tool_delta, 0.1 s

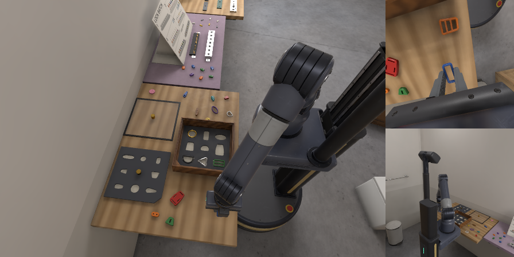R 103 811 207, 0 100 0, 100 0 -8, 21. Base. Camera 871, 1 83 56, 100 -1 0

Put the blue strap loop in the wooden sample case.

R552491479500500501494 B500500500
